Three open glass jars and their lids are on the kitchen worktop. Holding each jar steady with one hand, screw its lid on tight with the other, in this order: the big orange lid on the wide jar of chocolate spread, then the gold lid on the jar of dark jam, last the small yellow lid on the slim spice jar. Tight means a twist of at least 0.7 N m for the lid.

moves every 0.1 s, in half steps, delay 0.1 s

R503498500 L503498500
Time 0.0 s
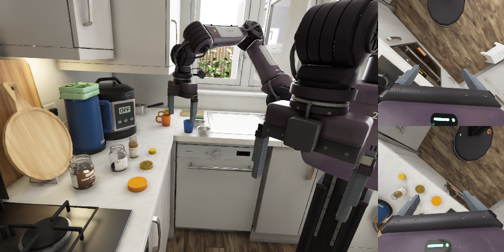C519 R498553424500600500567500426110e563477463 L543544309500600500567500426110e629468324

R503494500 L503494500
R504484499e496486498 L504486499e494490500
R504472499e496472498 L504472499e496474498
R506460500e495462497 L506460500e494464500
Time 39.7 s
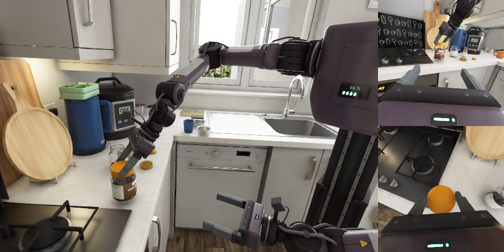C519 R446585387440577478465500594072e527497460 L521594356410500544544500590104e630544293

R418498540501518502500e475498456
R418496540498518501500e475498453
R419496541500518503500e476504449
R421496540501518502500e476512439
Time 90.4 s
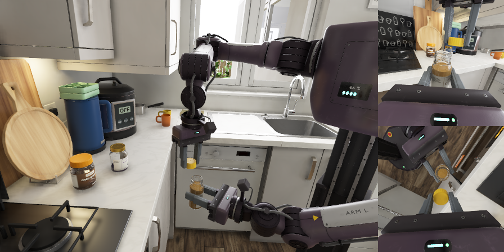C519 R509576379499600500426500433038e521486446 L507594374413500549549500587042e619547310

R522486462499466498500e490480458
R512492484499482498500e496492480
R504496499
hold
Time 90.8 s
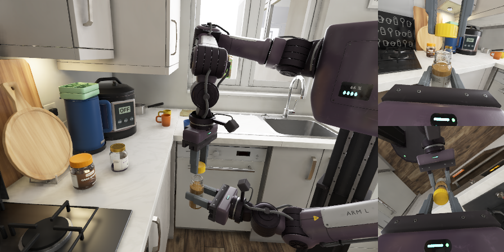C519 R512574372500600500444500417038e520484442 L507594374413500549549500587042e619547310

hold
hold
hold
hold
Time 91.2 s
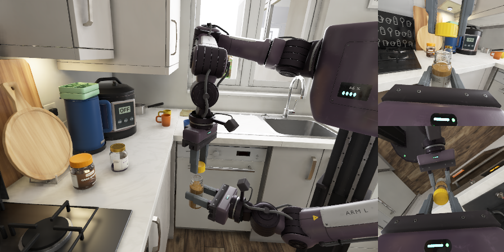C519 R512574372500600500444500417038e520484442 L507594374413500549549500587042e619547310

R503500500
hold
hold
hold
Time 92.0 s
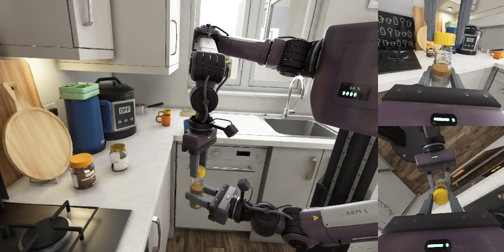C519 R512579371500600500444500417038e519485440 L507594374413500549549500587042e619547310

R503520500
R503512500
hold
hold
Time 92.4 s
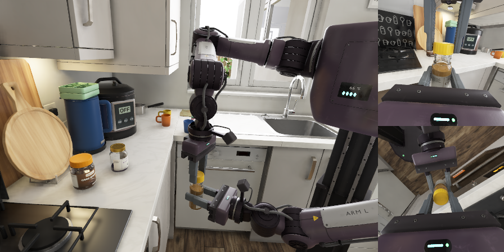C519 R512582371500600500444500417038e519486440 L507595374413500549549500587042e619547310

R501502502
R500502503
R504502505
R507502505
R510502502
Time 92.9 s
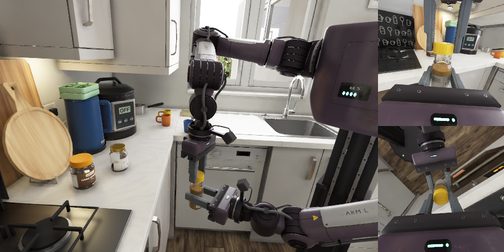C519 R512582372500600500444500417038e519486440 L507595375413500549549500587042e619547310

R509502498
R506504495
R505504493
R502502496
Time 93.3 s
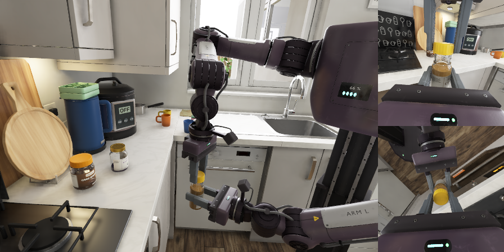C519 R512582371499600501444500417038e518486439 L507595374413500549549500587042e619547310

R500502500
R498502504
R501502507
R505504503
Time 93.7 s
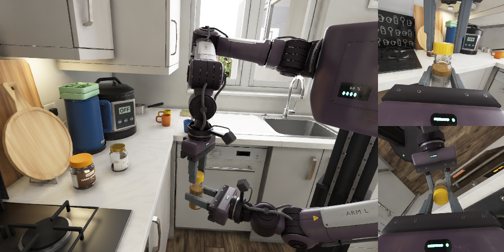C519 R512581371500600500444500417038e519486440 L507595374413501549549500587042e619547310

R507504499
hold
hold
hold
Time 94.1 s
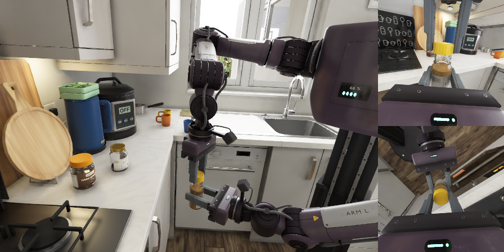C519 R512582371500600500444500417038e519486440 L507595374413500549549500587042e619547310

hold
R507504499
R510502496
R508502493
R502504493
R499504498
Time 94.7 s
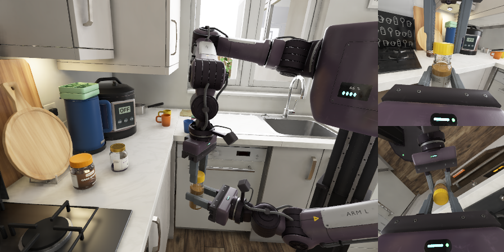C519 R512581371499600501444500417038e518486439 L507595374413500549549500587042e619547310

R497502505
R499502508
R505504509
R510504505
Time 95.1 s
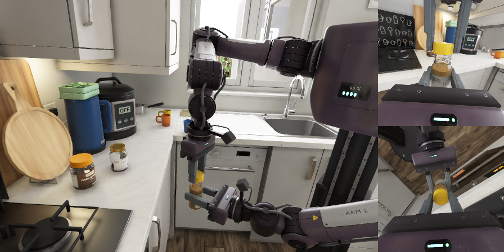C519 R512581372500600500444500417038e519486440 L507595375413501549549500587042e619547310

R511504501
R512504495
R509504495
R504504499
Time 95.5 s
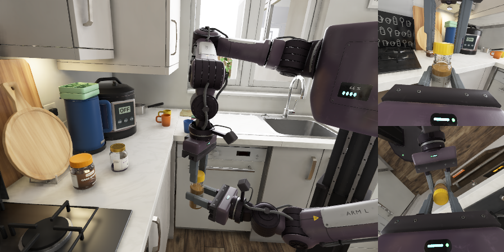C519 R512581371499600500444500417038e519486440 L508595374413500549549500587042e619547310

R501504502
hold
hold
hold
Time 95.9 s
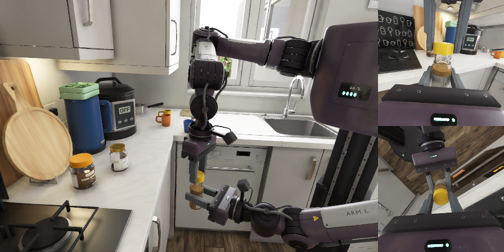C519 R512582371500600500444500417038e519486440 L507595374413500549549500587042e619547310

hold
R504498502
R504494502
R503494503
hold
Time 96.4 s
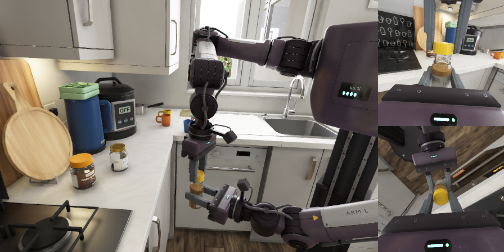C519 R512581371500600500444500417038e519486440 L507594374413499549549500587042e619547310

hold
R503498500
hold
hold
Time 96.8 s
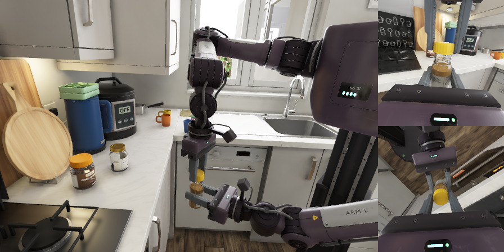C519 R512581372500600500444500417038e519486441 L507594374413500549549500587042e619547310

hold
R501498502
R501500502
R503504500
R504506499
R504504499
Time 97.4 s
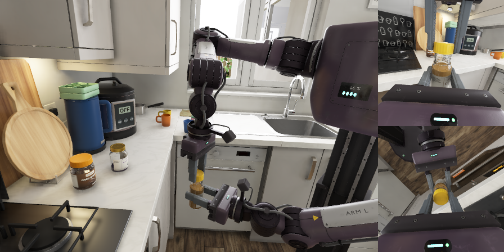C519 R512582372500600500444500417038e519487440 L507594374413500549549500587042e619547310

hold
R504498502
R504498502
hold
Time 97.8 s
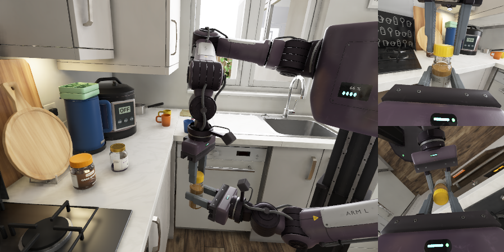C519 R512582372500600500444500417038e519487441 L507594374413500549549500587042e619547310

hold
R503504500
R503508500
R503510500
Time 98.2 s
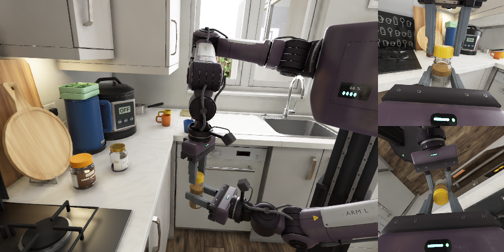C519 R512583372500600500444500417038e519487440 L507594374413500549549500587042e619547310

R504508499500506500500
R503504500500532500500
R503502500501562502500e498502494
R503502500501584502500
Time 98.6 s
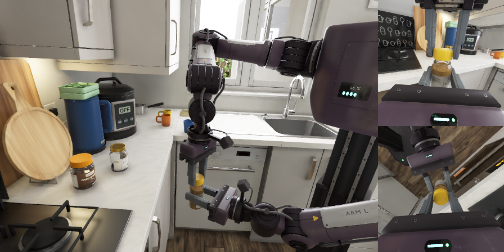C519 R512584372500600500425500434038e518488440 L507595374413500549549500587042e619547310

R503502500501596502500
R501502502500600503500
R501502502500602503500e499504498
R501502502500602503500
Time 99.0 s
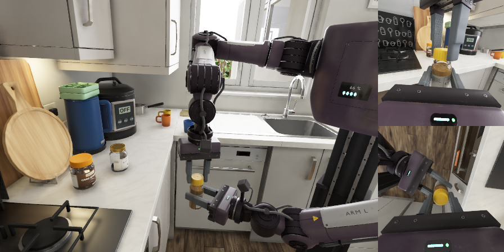C519 R512584372500600500400500502038e518489440 L507595374413499549549500587042e619547311

R503502500500602503500
R503502500500602503500
R503502500500602503500
R501502502500600503500
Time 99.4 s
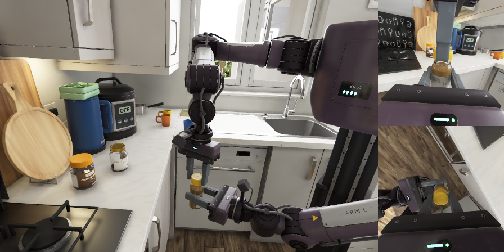C519 R512584372501600500431500572038e518492441 L507595374413499549549500587042e619547311

R501502502500600503500e500504497
R500502500501602502500
R502500499501602502500
R503500500501602504500
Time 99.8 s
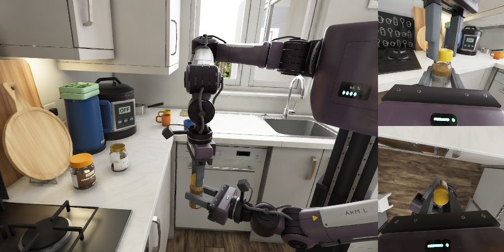C519 R512584372501600500501500600038e518493441 L507594374413499549549500587042e619547311

R501502502501600504500
R501502502501600502500e499502496
R501502502501602502500e498492494
R501500502501602502500
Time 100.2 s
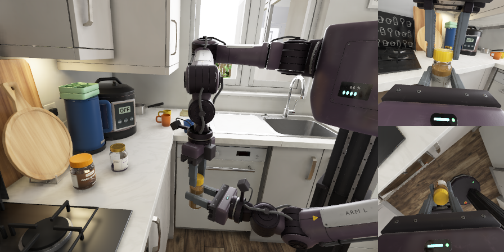C519 R512585372501600499570500572038e519493442 L507594374413499549549500587042e619547311

R501500502501602502500e499500493 Le497498500
R501500502501602502500
R503500500501602502500
R503500500501602502500e499502493 Le497500500
